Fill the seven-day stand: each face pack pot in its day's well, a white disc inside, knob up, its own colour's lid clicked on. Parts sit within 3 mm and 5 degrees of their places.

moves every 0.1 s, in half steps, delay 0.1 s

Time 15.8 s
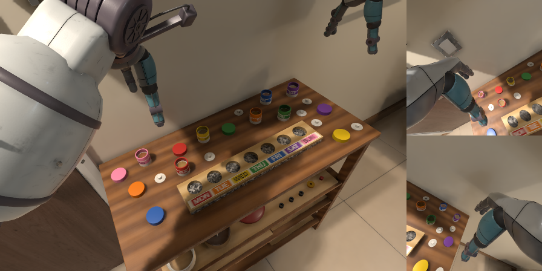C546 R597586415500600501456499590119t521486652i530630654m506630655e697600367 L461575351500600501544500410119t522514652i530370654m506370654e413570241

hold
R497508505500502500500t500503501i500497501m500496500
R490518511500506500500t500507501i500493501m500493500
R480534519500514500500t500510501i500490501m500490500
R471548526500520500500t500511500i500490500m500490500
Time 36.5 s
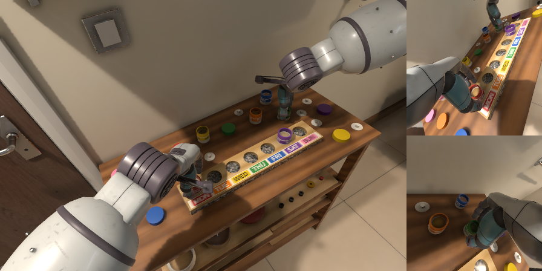C546 R556641407501600500532500595056t522520653i530596655m506596655e655551384 L477633337501600503484504401056t521480654i530404655m506404654e413591212

R500508500t500509500i500491500m500491500 L432478552498514500500e498492525
Rt500510500i500490500m500490500 L417492564498520500500e497498532
Rt500510500i500494500m500494500 L415500566498522500500
Rt500498500m500494500 L413500564498524500500
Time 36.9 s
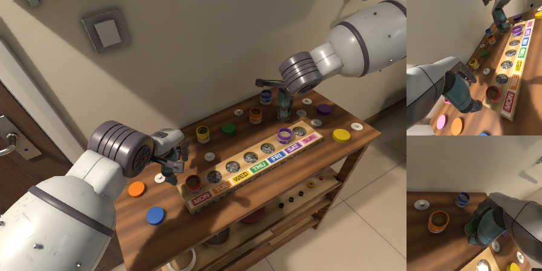C546 R556643407501600500532500595037t522529653i530587655m506586655e655551385 L464629348501600502473502404056t521480654i530404655m506404654e413590218

Rt500503499i500495499m500498499 L415502564499524502500
Rt501513497i500489497m500496498 L415502564500522502500
R500498500t502523494i500486496m500495497 L419504563500520502500e504510557
R500490498 L428508552500514502500e504506550
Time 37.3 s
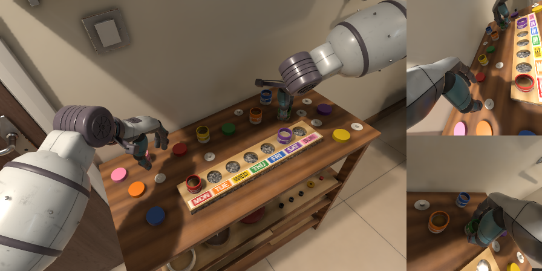C546 R556642407500600500532500595035t521529653i530584654m506584654e655551385 L446629361501600501457501410056t521480654i530404655m506404654e413593230

R497480495t502523494i499485496m500494498 L444508540499510502500e504506540
R485470481500496500500i499484496 L467514525e502506526
R473462463500494500500m500493498 L484516512
R452464440500488500500t502523494e461470501 L493514504
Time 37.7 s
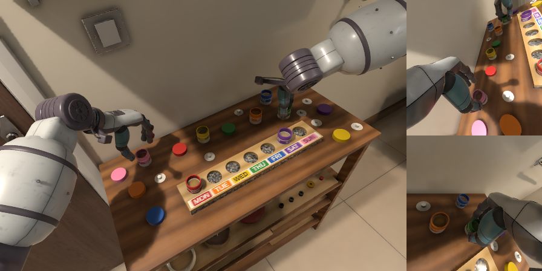C546 R554638405500600500531500595033t521531653i530584655m505584654e654548384 L436631368500600500452500413056t521480654i530404655m506404654e413594236

R440472422500484500500i500483495e445470503 L498508500
R432480414500480500500i500485496m501492498e435476505 L500504500
R431488412498480500500t502525494i499484496e434482506
R431490412498478500500e427482503 L500500500
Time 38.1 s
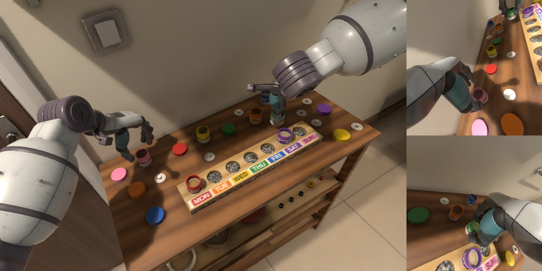C546 R542632389500600500519500598033t521531653i531583654m505584654e641543385 L435633368500600500452500412056t521480654i530404655m506404654e413595236

R433490411498478500500e422484501
R433488411500478500500e424484500
R434490415500480500500e419486497
R443496427498484500500e429492497
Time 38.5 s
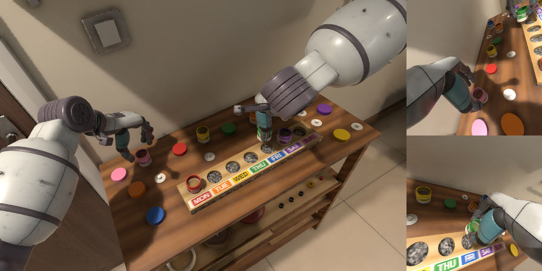C546 R528630370500600501504499600033t521531653i530583655m505584655e625539385 L435633368500600500452500412056t521480654i530404655m506404654e413595236

R456502445498490500500e441494496
R475510467e463502499
R487514482
R497512495
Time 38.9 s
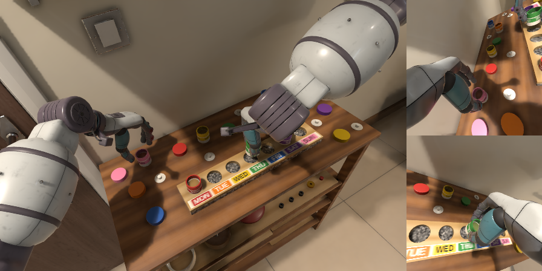C546 R521631360501600500498500600033t521531653i530583655m505584655e615539384 L435633368500600500452500412056t521480654i530404655m506404654e413595236

R498508499
R500504500
hold
hold
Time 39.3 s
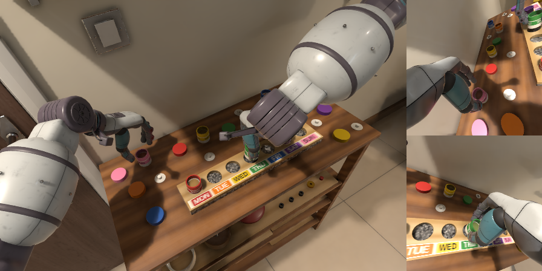C546 R520633360500600500498500600033t521531653i530583655m505584655e615540384 L435633368500600500452500412056t521480654i530404655m506404654e413595236

R500500500
R498502499504498499500
R494504499507498496500
R494506499
R496508501
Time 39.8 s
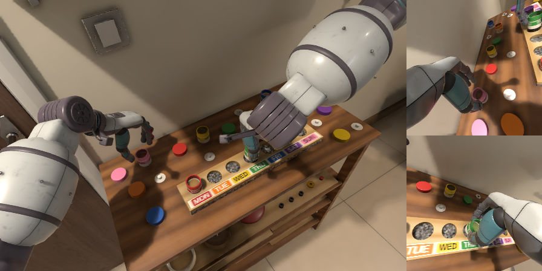C546 R520634360502600503497497600033t521531653i530583655m505584655e612540384 L435633368500600500452500412056t521480654i530404655m506404654e413595236

R500510500502500500500
R502512500
R502512500
R500512500
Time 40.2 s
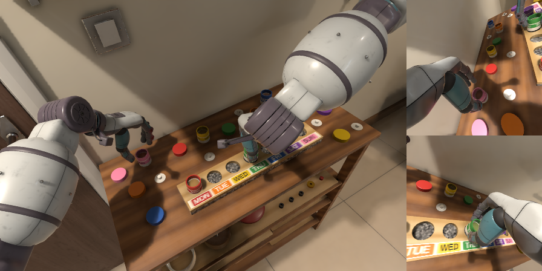C546 R520636360502600504497496600033t521531653i530583655m505584655e611541384 L435633368500600500452500412056t521480654i530404655m506404654e413595236

R500512500
R500510500
R500510500
R500510500t502518496i499487497m501493498
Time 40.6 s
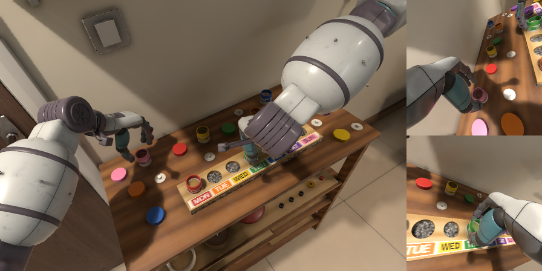C546 R520638360502600504497496600033t521531653i530583655m505584655e610542384 L435633368500600500452500412056t521480654i530404655m506404654e413595236

Rt501506499i500496499m500498499
Rt500499500i500501500m500501500
hold
Rt500499500
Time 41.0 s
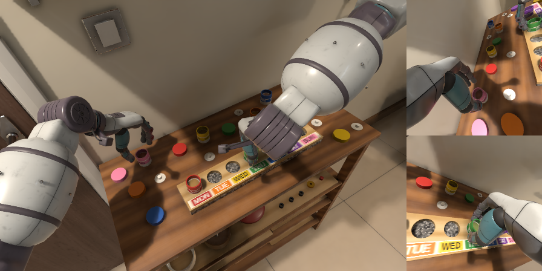C546 R520639360502600504497496600036t521530653i530585655m505586655e610543385 L435633368500600500452500412056t521480654i530404655m506404654e413595236

Ri500501500m500501500
Rt500497500i500503500m500503500
Rt500494500i500507500m500506500
Rt500494500i500505500
Rt500495500m501502500
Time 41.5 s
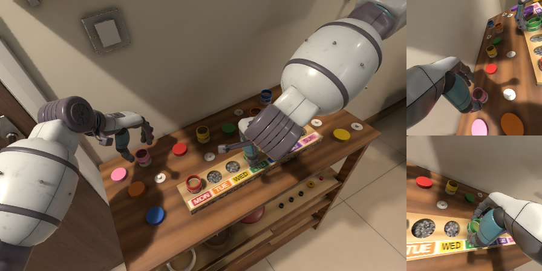C546 R520639360502600504497496600044t521526653i530590655m505590655e610543385 L435633368500600500452500412056t521480654i530404655m506404654e413595236

Ri500500499
hold
Ri500499500
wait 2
R500498500t500494501i500505500m500504500 L500510500
R500496500t500493501m500505500 L500520500
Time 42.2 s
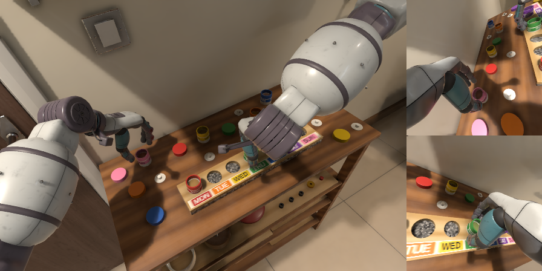C546 R520639360502600504497496600048t521523653i530591655m506591655e610543385 L435633368500600500452500412056t521480654i530404655m506404654e413595236

R500488500t500495500 L500532500
R500480500t500501500 L500534502502500500500
R505464503 L500532500
R515454509t500502500 L500524500t501496500i500503500m500502500
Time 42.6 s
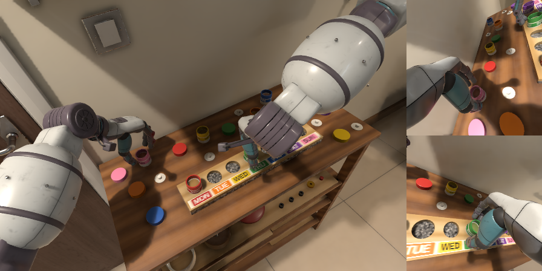C546 R520636360502600504497496600058t521518654i530596655m506596655e611541384 L435640368500600501452501412056t521480654i530404655m506404654e414597235

R544458526e567474496 L500512500t500492500i500506500m500505500
R571474546498500500500e603486500 L502506500t500489500i500509500m500508500
R588488557e624500501 L502502500t500489500i500510500m500510500
R592496558e627508496 Lt500496500m500510500
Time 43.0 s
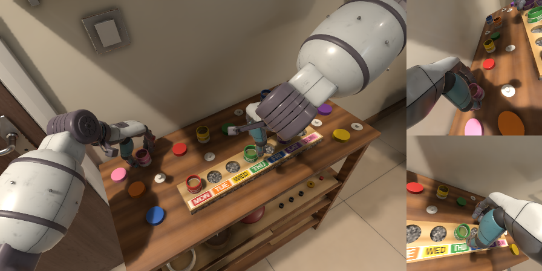C546 R530629366502600503497497600056t521519654i530596655m506596655e630538384 L435642368500600501452501412040t521471654i530411655m506410655e414598235

R590498556498500500500e627512490 Lt500501500i500501500m500505500
R587498555e632538491 Lt501495499i499505499m500501500
R590498556e633556488 Lt502483496i499511497m500502498
R592500558 L500500500t502478495i499514497m500504498
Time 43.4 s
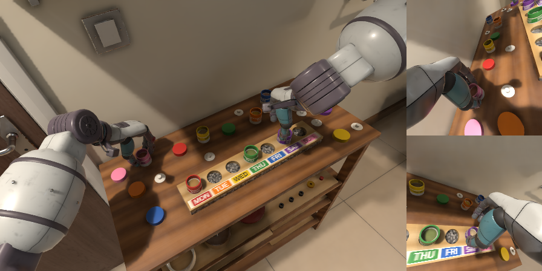C546 R548628378501600502497498600056t521519654i530596655m506596655e657545382 L435642368500600501452501412036t521471654i530414655m506416655e414598235

R590498558498502500500 L504492501i500514496m500505498
R589498554e618544461 L513484501i500515496
R589498554e617556457 L532476503500498500500t502480495
R592498556500500500500 L553474506500496500500t502479494m501505498
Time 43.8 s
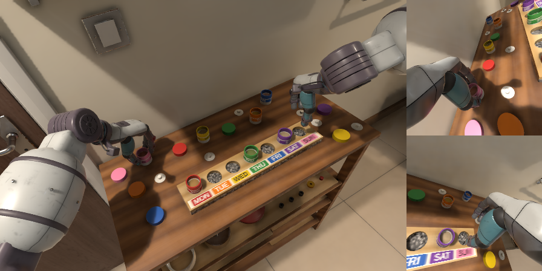C546 R567628390501600501497499600056t521519654i530596655m506596655e682554375 L437640368500600501452501412034t521469653i530415655m505416654e414597235

R592498558 L582474509500492500500i499515496m501506498e500486518
R590498556498500500500 L601478510500490500500t502476493i499517495e502488524
R590498556 L612480512500488500500t503474493i499519495m500507498e504494532
R587498555 L612482512500486500500e505498538
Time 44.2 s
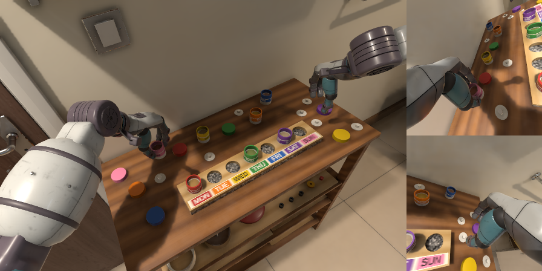C546 R585627402501600500497500600056t521519654i530596655m506596655e702562363 L454635370500600501457501410033t521469653i530415655m506416654e414595240

R577500547 L614482511500484498500e507498546
R563498538 L613482509500484498500e508496550
R542498527e531528474 L612480512500484500500
R527500518500500500500e520526483 L610482512500484500500
